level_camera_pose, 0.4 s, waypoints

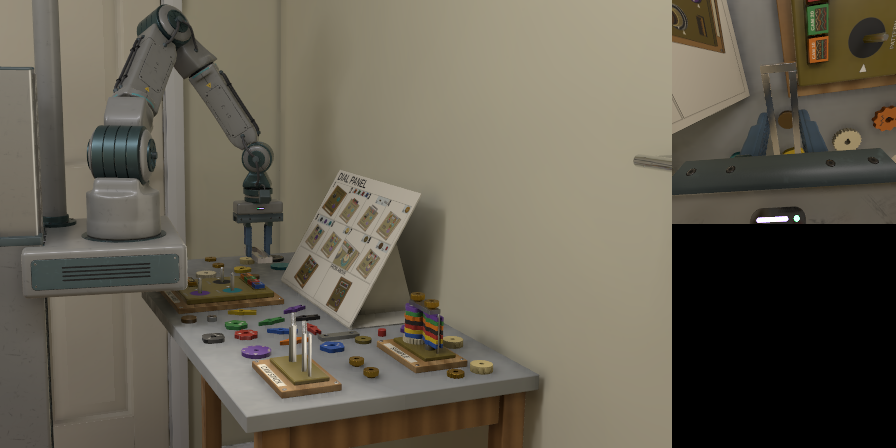R -179 438 2067, 0 100 0, -94 0 -34, 34. Base. Camera 513, 0 18 98, 100 -1 0
R455609767500600500406500466034 B500500500

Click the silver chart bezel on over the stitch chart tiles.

R454610741500600499407500462024
